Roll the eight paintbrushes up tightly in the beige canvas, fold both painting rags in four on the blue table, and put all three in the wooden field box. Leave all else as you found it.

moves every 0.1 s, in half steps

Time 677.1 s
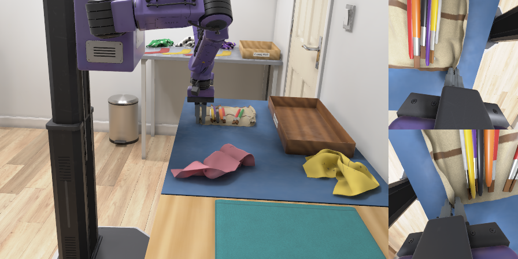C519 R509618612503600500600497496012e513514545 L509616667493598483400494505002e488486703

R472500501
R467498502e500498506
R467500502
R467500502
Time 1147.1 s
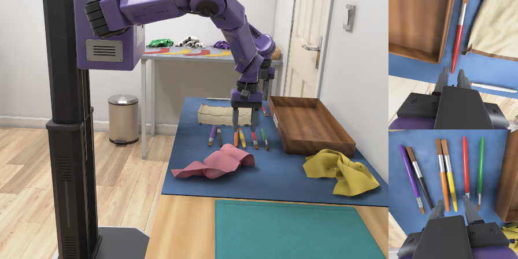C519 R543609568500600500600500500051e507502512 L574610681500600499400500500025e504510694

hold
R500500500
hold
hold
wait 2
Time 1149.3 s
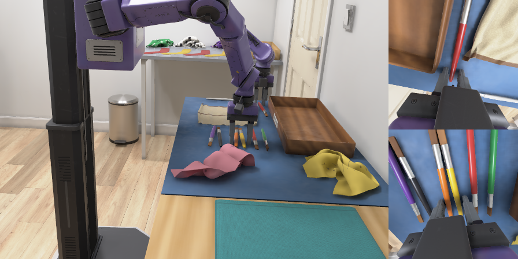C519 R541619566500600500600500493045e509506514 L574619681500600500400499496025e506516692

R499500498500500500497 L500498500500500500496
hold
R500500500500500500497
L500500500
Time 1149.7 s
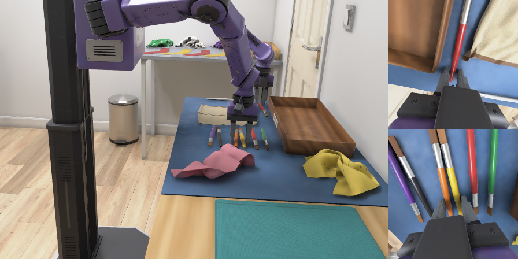C519 R541619566500600500600500493039e509506513 L574619681499600500400499496021e506516692

R500498500500500500497 L500500500502500499497
hold
R500498500500500500497
L500500500500500500500
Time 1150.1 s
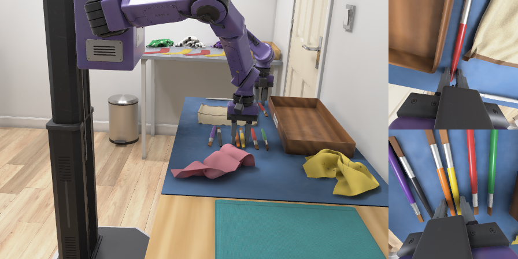C519 R541618566500600500600500493033e509506513 L574619681500600500400500496018e506515691

hold
R500500500500500500497 L500500500500500500497
hold
R500500500500500500497 L500498500500500500496
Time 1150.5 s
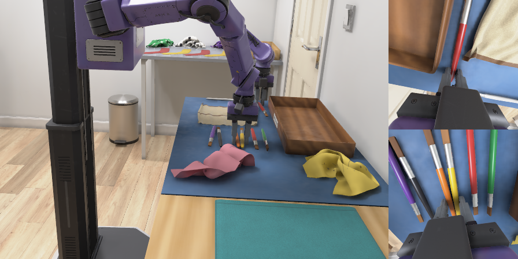C519 R541619566500600500600500493027e509506514 L574619681500600500400500496012e506516691

hold
R498500501500500500497 L500500500500500500497
hold
R499500498500500500497
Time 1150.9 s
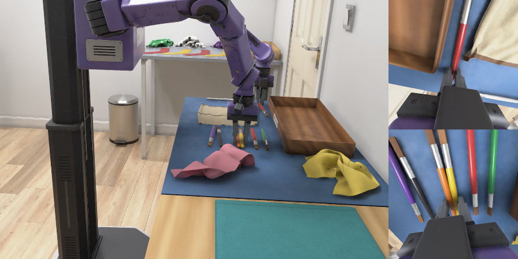C519 R541619566500600500600500493025e509506514 L574619681500600500400500496011e506516691

Re499504496
R500500500500500500497
hold
R500500500500500500497
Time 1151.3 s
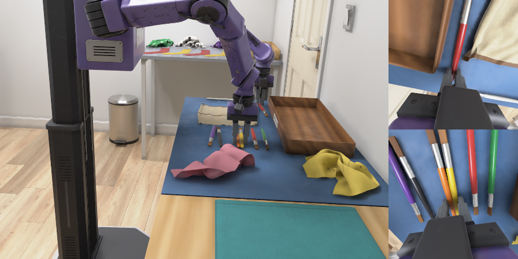C519 R541619566500600500600500493025e509506513 L574619681500600500400500496011e506516692

R500500500
hold
hold
hold
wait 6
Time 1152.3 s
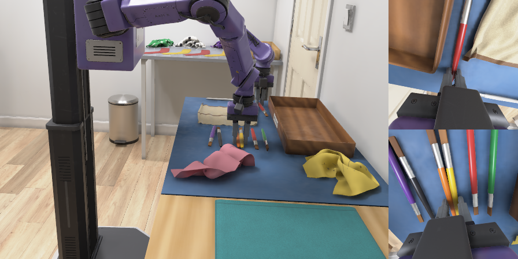C519 R541619566500600500600500493025e509506513 L574619681500600500400500496011e506516692

hold
hold
hold
hold
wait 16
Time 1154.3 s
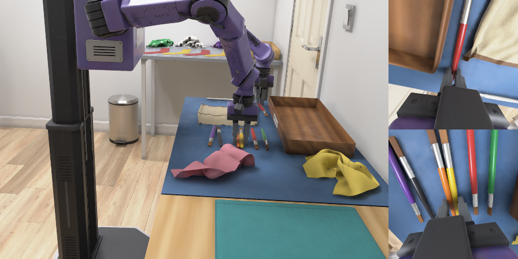C519 R541619566500600500600500493025e509506513 L574619681500600500400500496011e506516691

hold
hold
hold
hold
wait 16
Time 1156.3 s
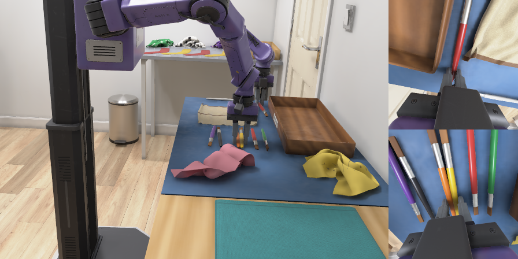C519 R541619566500600500600500493025e509506513 L574619681500600500400500496011e506516691

hold
hold
hold
hold
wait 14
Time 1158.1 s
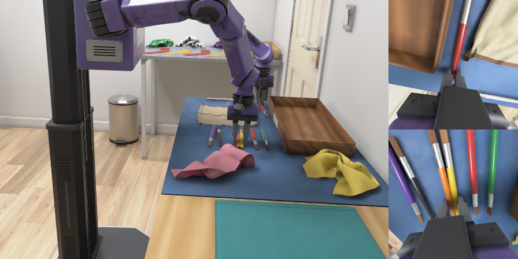C519 R541619566500600500600500493025e509506513 L574619681500600500400500496011e506516691

hold
hold
hold
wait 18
R498496501 L500498500
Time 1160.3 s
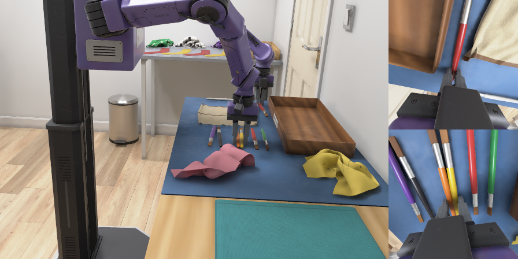C519 R541619566500600500600500493025e509506513 L574619681500600500400500496011e506516691

R500490503 L500494500
R498482510 L497490500
R497476521500500500497 L496486498500502500500
R493472535500502500497 L493482498
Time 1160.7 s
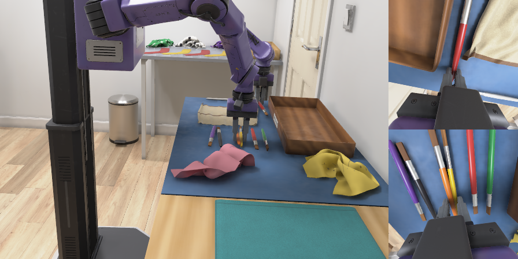C519 R540616567500600500600500493022e508504514 L573617681500600500400500496011e505514692

R492472549e505486527 L492478497
R490476559500502500497e508490533 L489476496500502500500
R489480563e510494542 L483480493498504501500
R490484565500500500497e511496546 L481480493
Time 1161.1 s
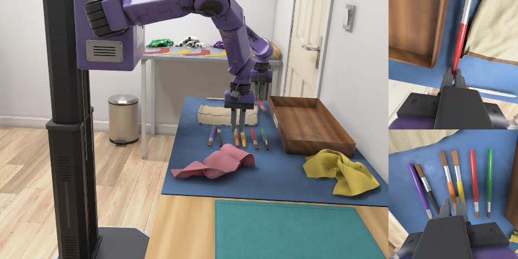C519 R539612577500600500600500492013e510502519 L571613680500600500400500498011e504511693

R488488566e511498549 L478484493500504500500
R490490567500500500497e511502552 L477484491
R488494569500502500500e509504550 L474488491500502500500
R490496567500502500497 L474490491498502501500
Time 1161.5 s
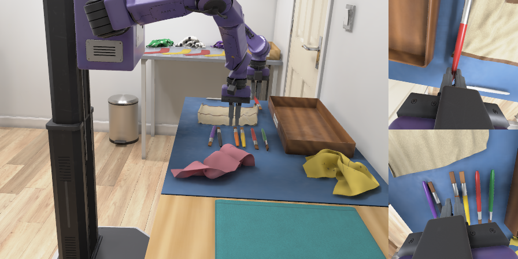C519 R537610589500600500600500492003e511502528 L567611678500600500400500500011e502506696

R488496569 L474492491
R488498569500500500497 L474494491500504500500
R488500569 L474494491
R491502569 L472494492e485484516
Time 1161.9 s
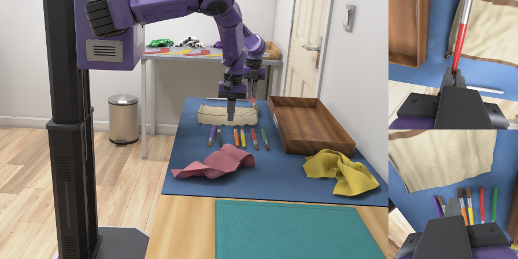C519 R535610600500600500600500491000e512503537 L563610677500600500400500502011e501503697

R490504567 L472494492500502500500
R490506567500502500500 L472496492
R490506567e499524551 L474496491498504501500
R490508567 L472498492
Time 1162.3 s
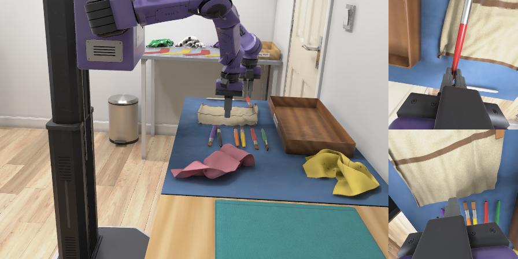C519 R533611612500600499600500491000e512506547 L558609676500600500400500503011e498501699

R488512566 L472498492
R490518565502502499500 L472498492501502502500
R492522560 L473498494501504502500
R494524551 L476500497
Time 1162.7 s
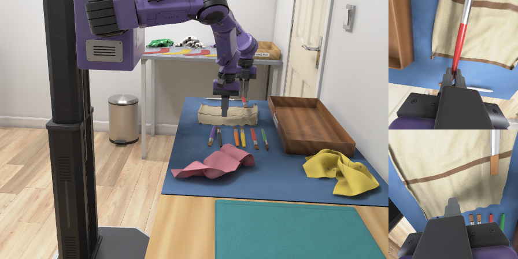C519 R531614623500600499599500490000e511511556 L554609674500600500400500505011e497498700

R496526538 L480500496
R497522524 L486500499500502500500
R498516513 L489500499
R500508506
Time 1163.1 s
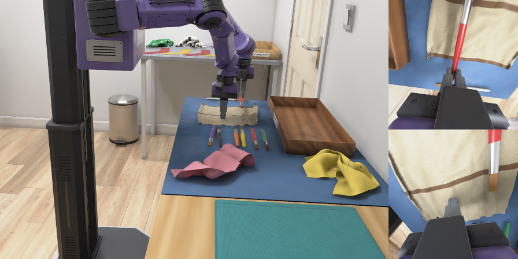C519 R531618627500600500599500490000e510515561 L551609674500600500400500506011e496497701

hold
R500502500
hold
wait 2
R500494497
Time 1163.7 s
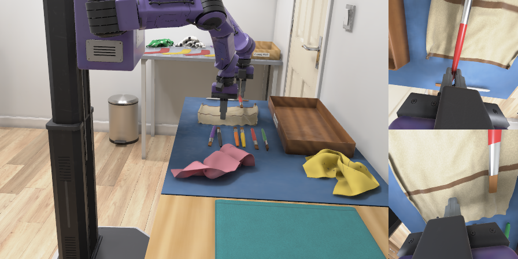C519 R531618627500600500599500490000e510515561 L551609674500600500400500506011e496497701

R502488493500500500510
R503478482500500500507
R505472469
R509468455500498500504e509468452 L497500497
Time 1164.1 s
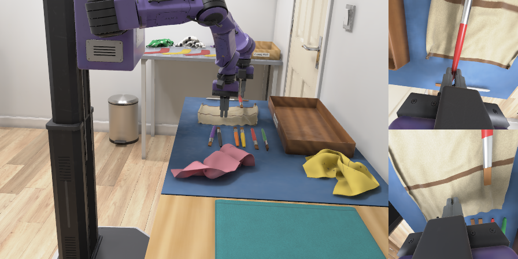C519 R531615625501600500599499490004e510512559 L551609674500600500400500506011e496497701

R513470441500498500505e511472443 L495498494
R516474433 L488500486500502500500
R518478429500498500500 L483500480
R516482427 L477500477
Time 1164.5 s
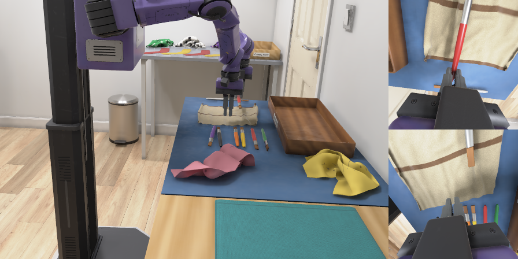C519 R534610613501600500600499491008e512507549 L549609672500600500400500507011e496496701

R516486427498498501503 L475500474500502500500
R515488426498498501500 L475502471
R518490426e499488438 L474502470500502500500
R518492426500498500500 L474504470
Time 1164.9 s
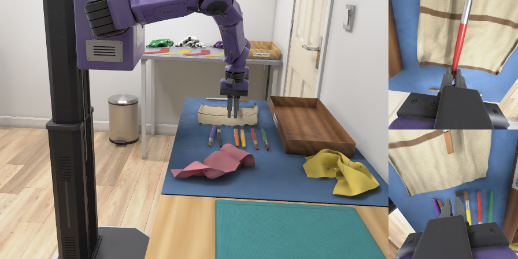C519 R537608600501600500600499492011e512503539 L545609667500600500400500508011e496494699

R518496426500498500503 L475504469
R517496425 L477508470500502500500
R517498425 L477508470
R515500426498498501500e491498441 L478512472e508500488
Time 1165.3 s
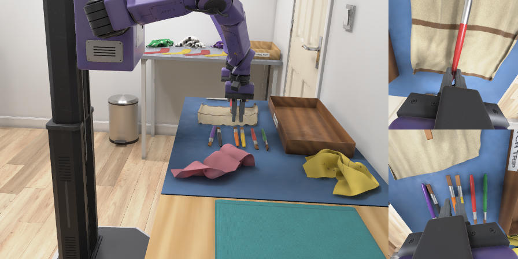C519 R540607588501600500600499493014e511502528 L541611662500600500400500509011e497493696

R515502426498498501505 L478514472500502500500
R515504426 L479520473
R516506427500498500500 L482522476500502500500
R513508436 L484526482498502501500
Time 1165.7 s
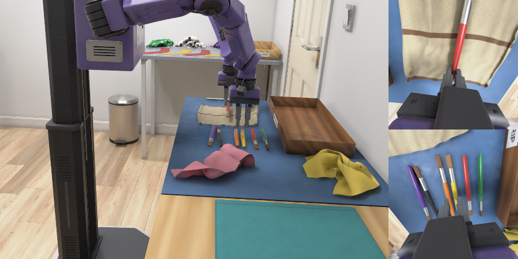C519 R543608575500600500600500494019e509502519 L538614658500600500400500509011e499493693

R510510444500498500503 L489526488
R506510458500498500500 L493522492500502500500
R503508473 L496516495
R501506486 L499508498
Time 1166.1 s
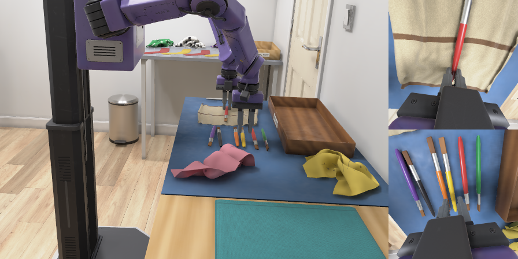C519 R544610569500600500600500495022e508502514 L537617656500600500401500510011e501495691

R500504494 L500504500
hold
hold
hold
L500500500500500500503
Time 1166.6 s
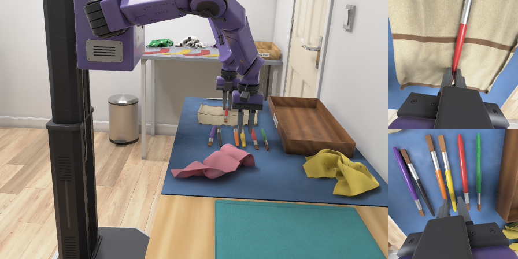C519 R544610568500600500600500495022e508503513 L537618656500600500401500510011e501495691

hold
L500500500500500500504
hold
L500496500
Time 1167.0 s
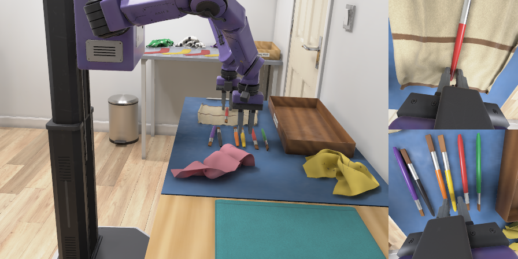C519 R544610568500600500600500495022e508503513 L537618656500600500401500510018e501495691

L498488501
L498480507
L495470515500496500500
L494470521500488500503
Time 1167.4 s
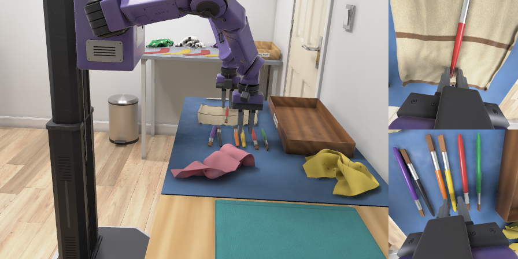C519 R544610568500600500600500495022e508503513 L536615657500600500401500510018e500493692

L493474525500476500500
L493480525500466500500
L492482528500460500500e482480513
L489484530500456500500e480482517
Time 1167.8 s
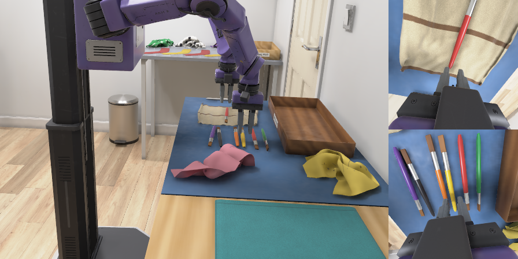C519 R544610568500600500600500495022e508503513 L535611662500600500400500493021e497489694

Re500506494 L488486535500456500500e481482514
L487488537500454500500
L489490539500454500500
L490492540500454500500
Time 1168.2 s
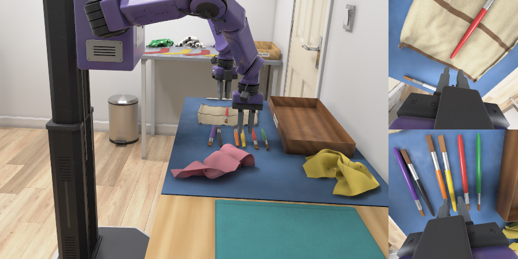C519 R544610568500600500600500495022e508503513 L533609668501600500406500467021e493486697

L489494542500456503500
L487494543500456503500
L486496544501456502500
L487496543500454500503
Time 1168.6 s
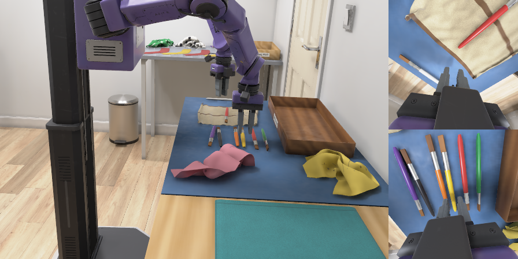C519 R544610568500600500600500495022e508503513 L531608675500600500417500444021e490483698

L487498543500454500500
R500500497 L487498543500454500500e483494514
R500500497 L487500543500456500500
R501504492 L489502542500456500500
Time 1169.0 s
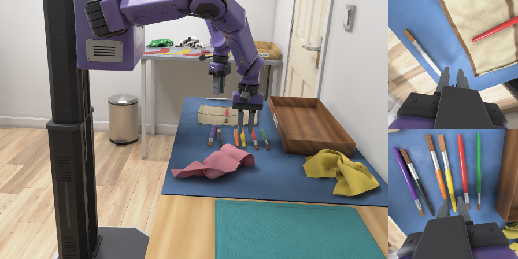C519 R544610568500600500600500495022e508503513 L529608682500600499436500423021e488482700

R501506486 L490502540500456500500
R501510483 L492504536501454502500
R503514482 L492504533501454502500
R502516485500502500500 L492504531500456500500
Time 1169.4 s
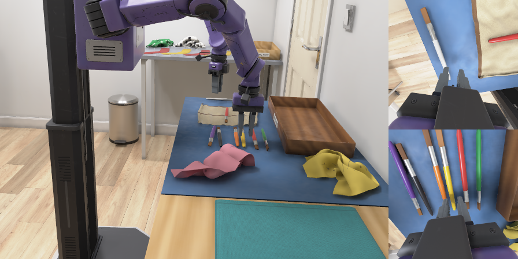C519 R545611566500600500600500495022e507504511 L527608688500600499455499411024e487481701

R502518487 L492506528500456500500
R501518489 L493506525500456500503
R501520492 L494506521500458500500
R499520493 L498506515500462500500
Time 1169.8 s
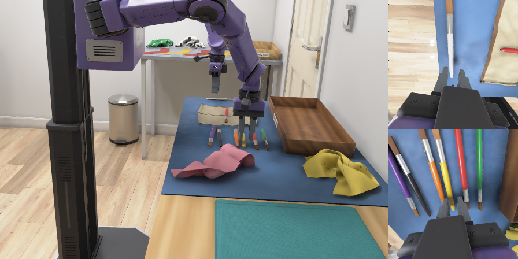C519 R545615563500600500600500494022e508506511 L526609693500600499483499402027e487480700

R499522496 L499506508500468500500
R500518497 L500504506501476502500
R502514499 L498502504500484500500
R502510499
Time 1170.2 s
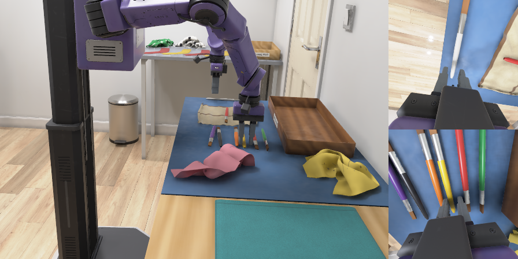C519 R545618563500600500600500494022e508507511 L526610694500600500499500400027e488480699

L498500501500496500500
L500500500
hold
hold
L500504500
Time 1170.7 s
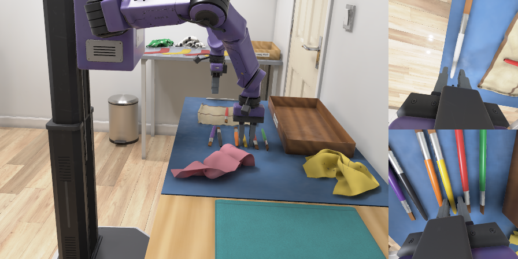C519 R545619563500600500600500494022e508508512 L526610695500600500501500400027e488480699

L499510498500500500497
L497516497
L497520497
L497522497
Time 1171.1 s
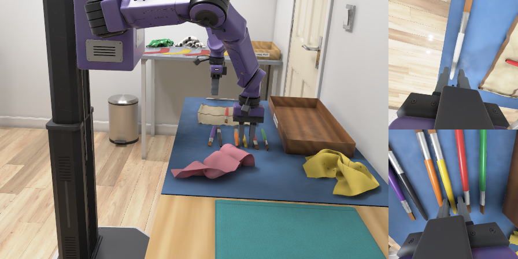C519 R545619563500600500600500494022e508508512 L526613694500600500501500400024e489482698

L497524497
L496524498
L497524500
L499520498
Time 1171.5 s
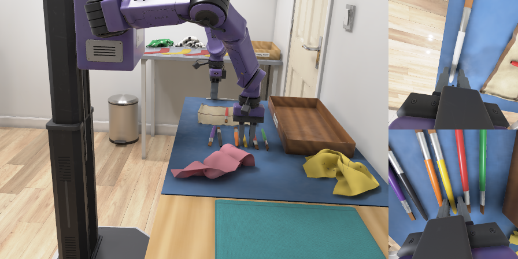C519 R545619563500600500600500494022e508508512 L525617694500600500501500400024e492485697

R500500500500500500495 L500516500502500499495
R497500500 L499510498
R497500500500500500495 L500504500500500500495
R497500500500500500496
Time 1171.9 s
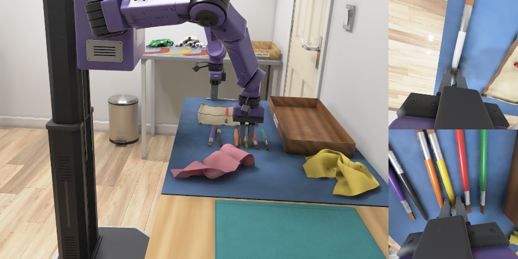C519 R545619563500600500600500494015e508508512 L525619694500600500501500400014e493486696

R497498500
hold
hold
hold
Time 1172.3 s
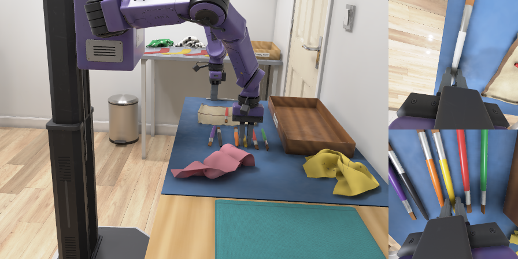C519 R545619563500600500600500494013e508508511 L525619694500600500501500400014e493486697

R500500500500500500496 L499500498500500500496
hold
R498500501500500500497 L500500500500500500497
L500500500
R498500501500500500497 L500500500500500500497
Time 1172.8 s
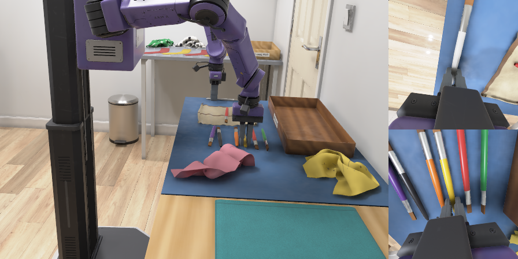C519 R544619563500600500600500494011e508508511 L525619694500600500501500400011e493486697

R500500500500500500497 L500500500500500500497
R500500500500500500497 L500500500500500500497
R500500500500500500497 L500500500500500500497
R500500500500500500497 L500500500500500500497
R500500500500500500497 L500500500500500500497
R500500500500500500497 L500500500500500500497
R500500500500500500497 L500500500500500500497
R500500500500500500497 L500500500500500500497
R500498500500500500497 L500496500500500500497
R500496500500500500497 L499492498500500500497
R498488504500500500497 L499482498500500500497e487486506
R497482508 L498468494500500500504
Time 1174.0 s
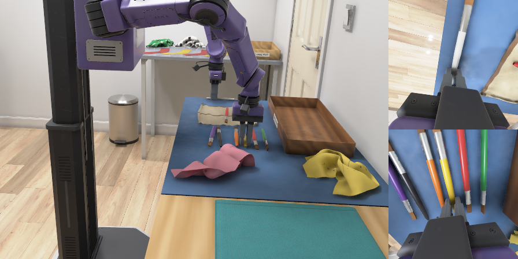C519 R544618563500600500600500494011e508507511 L525618694500600500501500400011e493485697

R493476519500502500500 L496462493500504500500
R489474530e502488511 L496464490500512500500
R489476542 L496472490500522500500
R487480549 L496478490500528500500
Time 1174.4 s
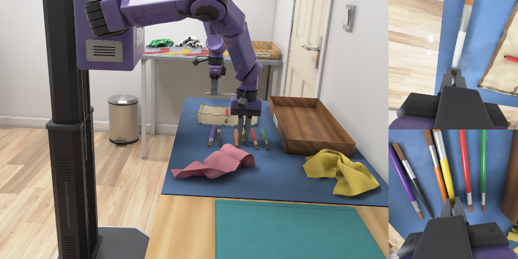C519 R543614567500600500600500493011e508505513 L525612692500600500495500400011e489481698

R485482556500502500500 L496482490500532500500
R483486557500502500497 L496484490500534500500
R483488560500502500497 L497486487500534500500
R485490558500500500497e509498537 L495486486500534500500
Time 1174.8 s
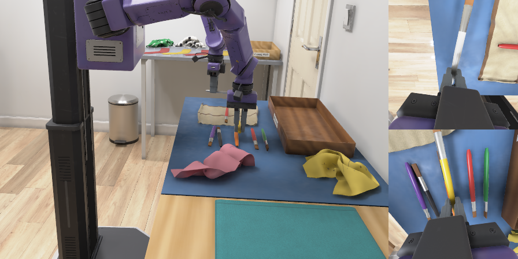C519 R540611577500600500600500493011e510503520 L524609690500600500476500403011e487479699

R485492558500500500497 L495488486500534500500
R485494558500500500497 L497488487500534500500
R483496560 L495490486500534500500
R483496560501502502497 L495490486500534500500
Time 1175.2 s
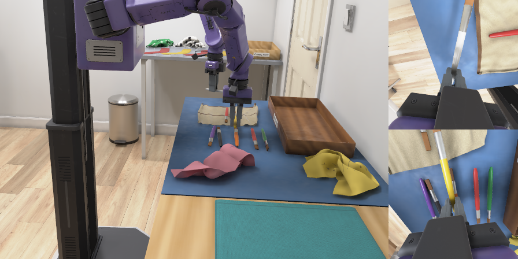C519 R538610587500600500600500492011e511503527 L523607688500600500457500410011e485478699

R483498560501502502497 L495490486500534500500e489498512
R483498560502502499497 L497490484500534500500
R485500558502500499497e504508544 L496492483500534500500
R483500560502500499497e503508543 L496494483500534500500
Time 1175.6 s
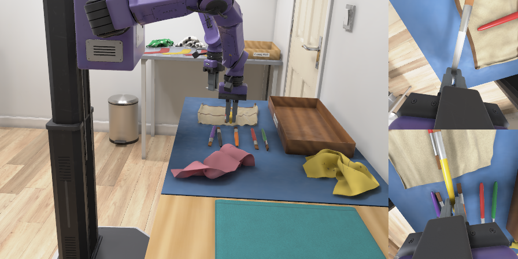C519 R535610596500600500600500491011e512503535 L523605686500600500442500419011e483478701

R485502558e503514543 L494496484500534500500
R482504558e501510547 L497494484500534500500
R482508558500502500500e500512548 L497496484500534500500
R483508560e500516548 L497496484500534500500
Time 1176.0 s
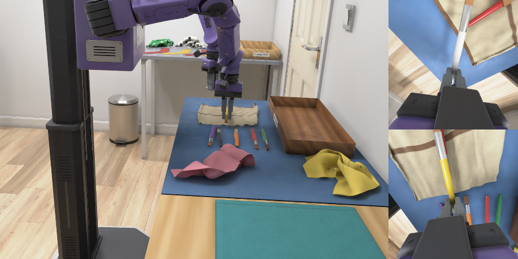C519 R532611607500600500600500491011e512505543 L522605683500600500425500434011e483478702

R485510558 L497498484500534500500
R486512557500500500497 L497498484500532500500
R486516554500502500497 L498498486500532500500
R487518552 L497498487500532500500
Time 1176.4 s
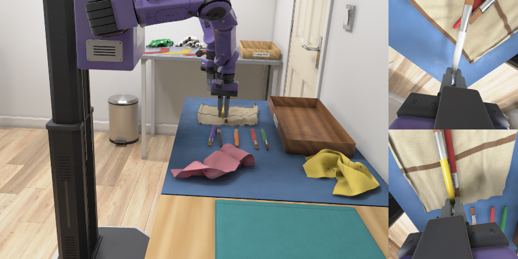C519 R529613617500600500600500490011e511508551 L522604680500600500413500450011e483478703

R487522543 L498498489500528500500
R491524532502500499497 L498500491500524500500
R494522521502500499497 L499500493500518500500
R496518511502500499497 L499500496500512500500
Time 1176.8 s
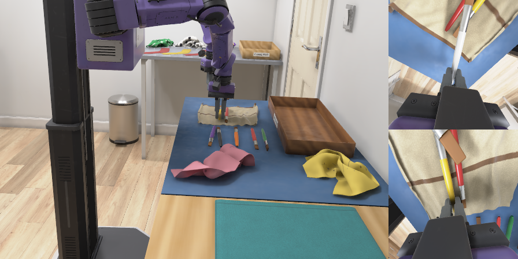C519 R527617623500600500599500490011e510512557 L521604679500600500407500464011e482479703

hold
R501504502
R500502500 L499500498500502500500
hold
